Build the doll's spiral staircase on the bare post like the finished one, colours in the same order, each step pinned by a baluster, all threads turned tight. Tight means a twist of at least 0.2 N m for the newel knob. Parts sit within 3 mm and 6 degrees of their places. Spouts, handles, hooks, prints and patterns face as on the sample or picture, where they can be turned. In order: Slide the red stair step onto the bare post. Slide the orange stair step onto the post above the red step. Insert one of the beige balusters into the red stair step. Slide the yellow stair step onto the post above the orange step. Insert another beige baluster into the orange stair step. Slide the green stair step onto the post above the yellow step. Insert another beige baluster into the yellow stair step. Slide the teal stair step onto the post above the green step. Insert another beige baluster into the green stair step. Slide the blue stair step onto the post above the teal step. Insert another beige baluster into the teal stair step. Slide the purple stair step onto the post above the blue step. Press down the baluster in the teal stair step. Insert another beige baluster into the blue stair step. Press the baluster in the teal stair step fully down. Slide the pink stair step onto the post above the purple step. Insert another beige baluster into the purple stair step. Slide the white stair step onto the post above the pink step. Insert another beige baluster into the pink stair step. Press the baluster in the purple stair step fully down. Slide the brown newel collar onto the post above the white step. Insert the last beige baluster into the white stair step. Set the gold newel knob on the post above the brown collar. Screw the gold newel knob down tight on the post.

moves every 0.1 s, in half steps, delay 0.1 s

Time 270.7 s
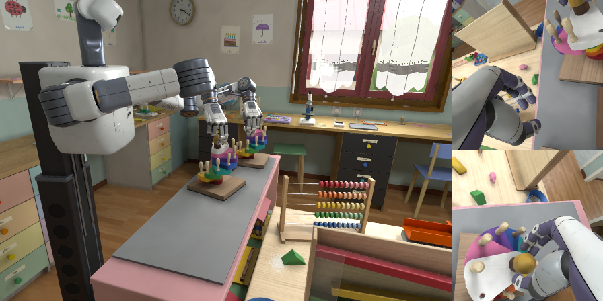C518 R493575512489598514561517423035t515521625i524572626m506571625r490541562l479539556e479513444 L526579554500600500478500598022t515472624i523435625m506435626r490460566l478461560e453559604

R501500503500386500500r500500502l500500502
R501500503500382500500r500500502e506512430
R501500503500382500500
R501500504500384500500r500500502l500500502
R499500504500382500500r500499501
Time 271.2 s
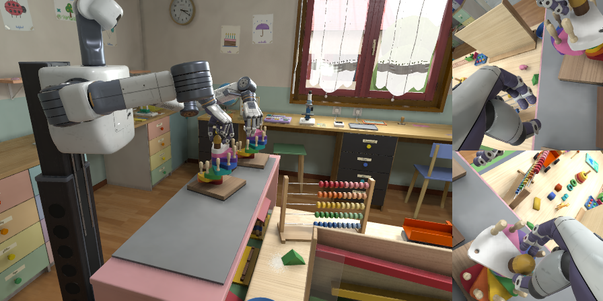C518 R493575513483598498598517512034t515522625i524572626m506571625r490541565l478539558e480515427 L526579554500600500478500598022t515472624i523435625m506435626r490460566l478461560e453559604

R497500503500384500500r500499501
R497502503500386500500l501500501
R497500503502390501500e498530465
R499502502499390502500
R499500502500392500500
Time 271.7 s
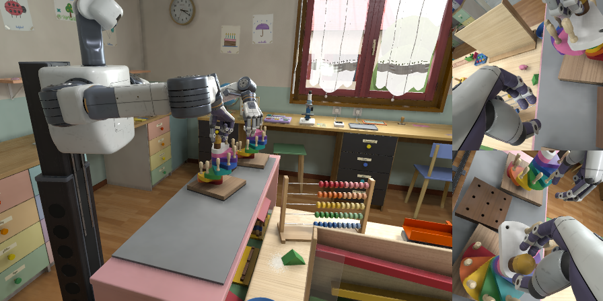C518 R493575513493598484543518589034t515522625i524572626m506571625r490540566l479539559e480523417 L526579554500600500478500598022t515472624i523435625m506435626r490460566l478461560e453558604

R496502501500392500500
R496500501500390500500
R496500499500384500500e508528543
R496500499500380500500e508514556
R496500499500380500500
